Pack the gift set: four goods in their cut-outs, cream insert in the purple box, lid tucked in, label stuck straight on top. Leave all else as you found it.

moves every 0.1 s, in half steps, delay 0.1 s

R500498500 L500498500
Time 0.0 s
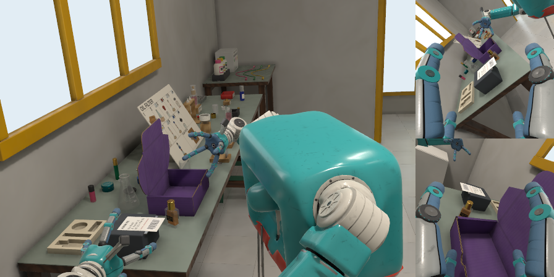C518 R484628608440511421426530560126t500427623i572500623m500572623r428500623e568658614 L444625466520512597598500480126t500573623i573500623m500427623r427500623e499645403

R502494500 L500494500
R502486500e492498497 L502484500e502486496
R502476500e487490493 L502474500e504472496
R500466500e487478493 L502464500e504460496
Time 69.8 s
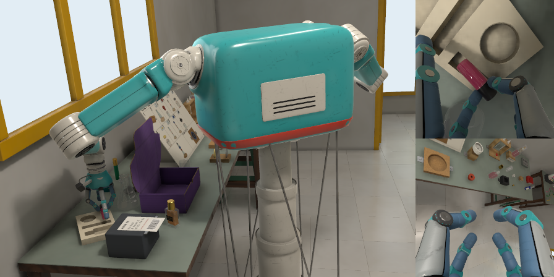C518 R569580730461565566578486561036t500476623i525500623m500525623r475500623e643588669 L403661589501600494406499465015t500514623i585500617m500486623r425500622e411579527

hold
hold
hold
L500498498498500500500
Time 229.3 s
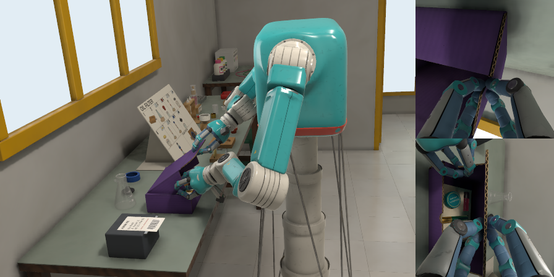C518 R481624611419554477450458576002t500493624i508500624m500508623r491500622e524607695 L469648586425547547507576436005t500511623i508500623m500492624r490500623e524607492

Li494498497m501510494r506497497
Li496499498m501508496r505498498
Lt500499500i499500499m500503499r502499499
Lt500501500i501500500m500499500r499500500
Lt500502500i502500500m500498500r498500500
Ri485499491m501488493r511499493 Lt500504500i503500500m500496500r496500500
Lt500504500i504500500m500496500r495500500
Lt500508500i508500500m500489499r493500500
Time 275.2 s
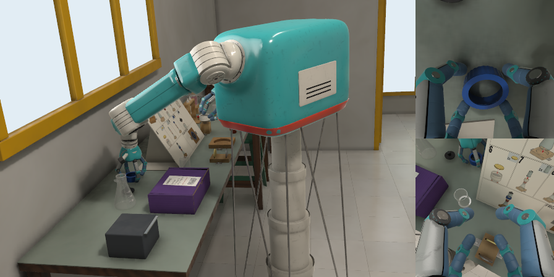C518 R491616693433572485534549580044t500472623i529500623m500529623r472500623e591591732 L415666663492599508416498446061t500537623i537500623m500462623r463500623e434587592

Lt500495499i491500498m500509498r509500498
Lt500491497i486500496m500514496r514500496
L500496500
L500492500
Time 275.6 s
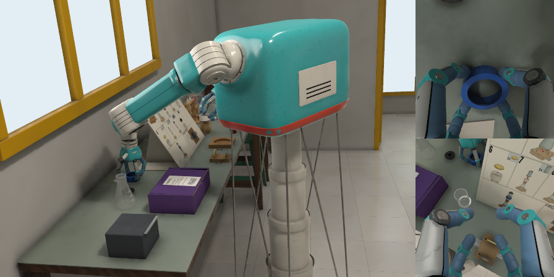C518 R491616693433572485534549580044t500472623i529500623m500529623r472500623e591591732 L415666663492599508416498446055t500534623i534500623m500466623r466500623e434587592

L502490500
L502486498
L500484498
L500484500
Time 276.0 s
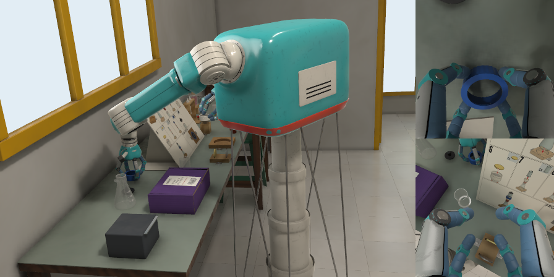C518 R491616693433572485534549580044t500472623i529500623m500529623r472500623e591591732 L415664663492599508416498446055t500534622i534500623m500466623r466500623e433587592

L502488500
L502492500
hold
hold
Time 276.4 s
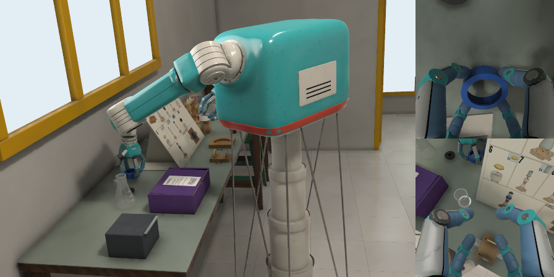C518 R491616693433572485534549580044t500472623i529500623m500529623r472500623e591591732 L415662663492599508416498446055t500534622i534500623m500466623r466500623e433586591

hold
L508496495
L515496489
L526498482
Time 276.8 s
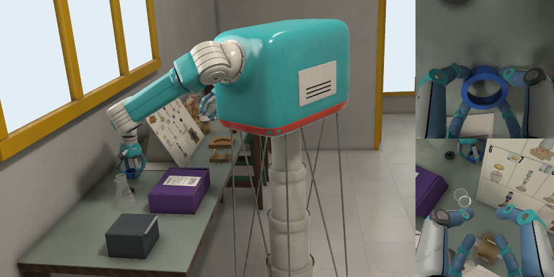C518 R491616693433572485534549580044t500472623i529500623m500529623r472500623e591591732 L416662662492599508416498446055t500534622i534500623m500466623r466500623e432586591

L538500474
L544500474
L544500472
L536504479
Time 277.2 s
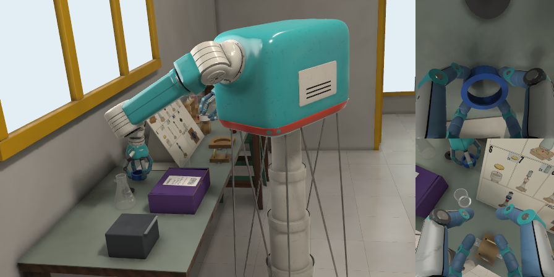C518 R491616693433572485534549580044t500472623i529500623m500529623r472500623e591591732 L424663657492599508416497446055t500534622i534500623m500466623r466500623e432587585

L525508484
L513510493
L506510497
L502508498
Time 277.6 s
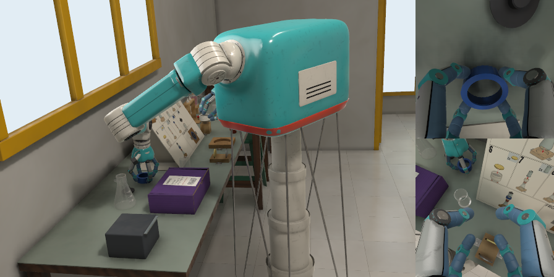C518 R491616693433572485534549580044t500472623i529500623m500529623r472500623e591591732 L428665655492599508416498446055t500534622i534500623m500466623r466500623e432588582

L500504498t500494499i490500498m500510498r510500498
Lt500498500i497500500m500503500r503500500
Lt500501500i501500500m500499500r499500500
Lt500502500i502500500m500498500r498500500
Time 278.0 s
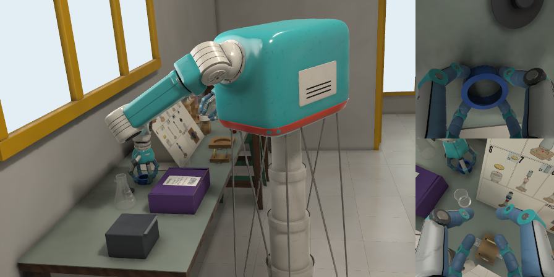C518 R491615693433572485534549580044t500472623i529500623m500529623r472500623e591591732 L428666654492599508416498446056t500534623i535500623m500465623r465500623e433589582

Lt500503500i503500500m500497500r497500500
Lt500504500i504500500m500496500r496500500
Lt500507500i507500500m500493500r493500500
hold
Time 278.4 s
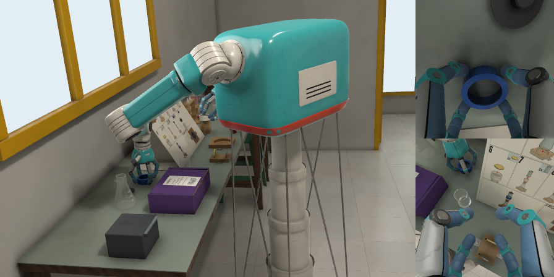C518 R491616693433572485534549580044t500472623i529500623m500529623r472500623e591591732 L428666654492599508416498446063t500538623i538500623m500462623r462500623e433589582

Lt500504500
hold
hold
hold
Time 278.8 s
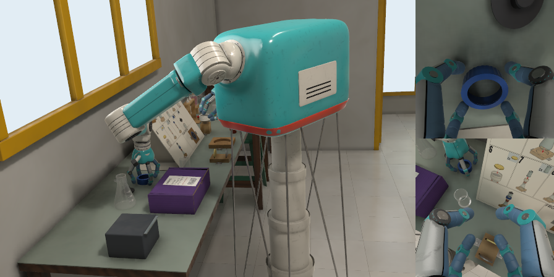C518 R491616693433572485534549580044t500472623i529500623m500529623r472500623e591591732 L428666655492599508416498446073t500543623i543500623m500457623r457500623e433589582

L502490500
L502480500
L502466498
L502452498
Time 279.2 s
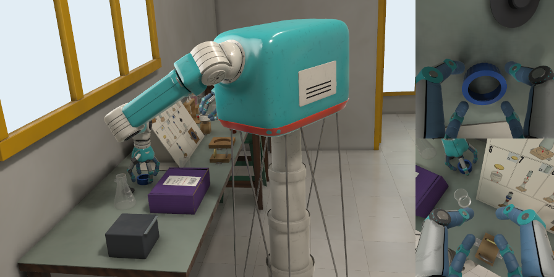C518 R491616693433572485534549580044t500472623i529500623m500529623r472500623e591591732 L428664655492599508416498446073t500543623i543500623m500457623r457500623e432588582

L506434497504500502500
L514422497510500503500
L523414492520500504500
L533410489528502503500
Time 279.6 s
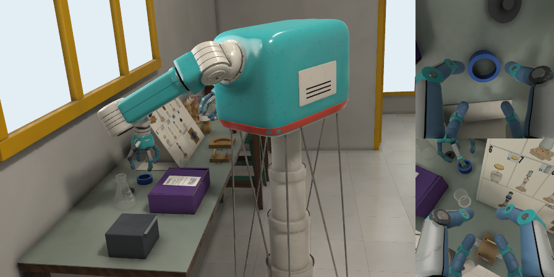C518 R491616693433572485534549580044t500472623i529500623m500529623r472500623e591591732 L430649654490599513416499446073t500543623i543500623m500457623r457500623e429583578

L547414486535502505500
L559418483539502507500
L570426480541502508500
L574436477541502508500
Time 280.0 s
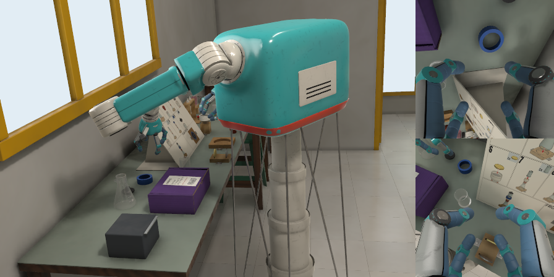C518 R491616693433572485534549580044t500472623i529500623m500529623r472500623e591591732 L440631652486591539415509448073t500543623i543500623m500457623r457500623e427578564

L572446477537502507500
L562458480531502505500
L543472488520500504500
L527482491512500501500
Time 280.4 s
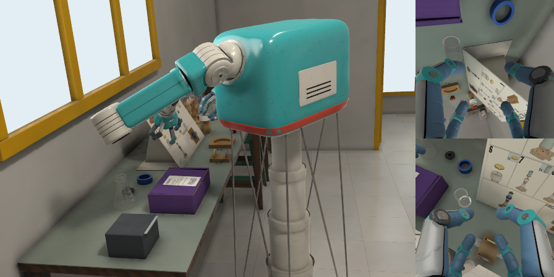C518 R491615693433572485534549580044t500472623i529500623m500529623r472500623e591591732 L454620648483577561414518453073t500543623i543500623m500457623r457500623e430581552

L514490497
hold
L502498500
L502498500500500502500
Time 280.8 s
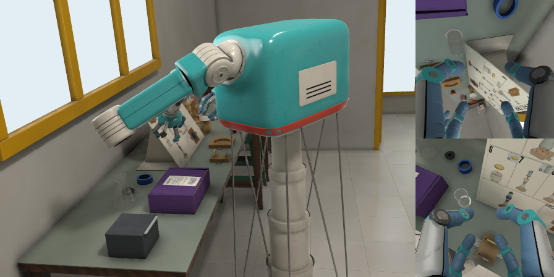C518 R491616693433572485534549580044t500472623i529500623m500529623r472500623e591591732 L457619648482575564414520453073t500543623i543500623m500457623r457500623e431582551

hold
hold
L500498498
hold
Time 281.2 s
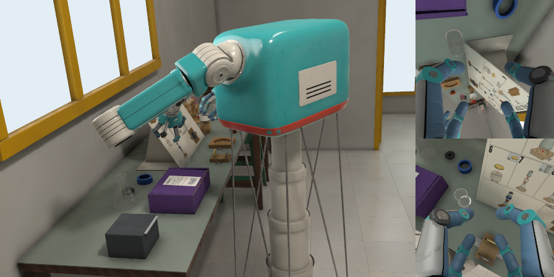C518 R491616693433572485534549580044t500472623i529500623m500529623r472500623e591591732 L457619648482575564414519453073t500543623i543500623m500457623r457500623e431583551

hold
hold
hold
hold
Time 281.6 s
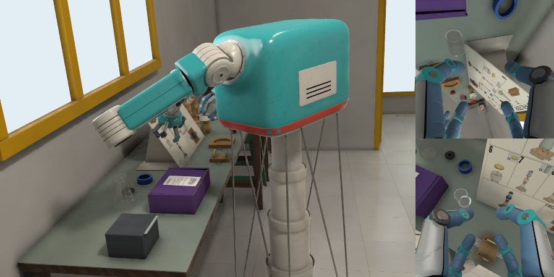C518 R491616693433572485534549580044t500472623i529500623m500529623r472500623e591591732 L457619648482575564414519453073t500543623i543500623m500457623r457500623e431582551

hold
hold
hold
hold
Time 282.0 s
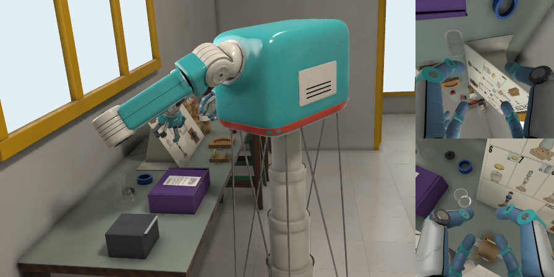C518 R491616693433572485534549580044t500472623i529500623m500529623r472500623e591591732 L457619648482575564414519453073t500543623i543500623m500457623r457500623e431582551

hold
hold
hold
hold
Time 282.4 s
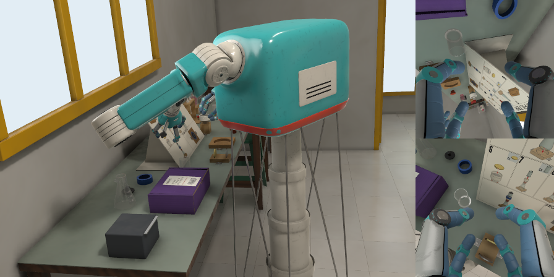C518 R491616693433572485534549580044t500472623i529500623m500529623r472500623e591591732 L457619648482575564414519453073t500543623i543500623m500457623r457500623e431582551

done
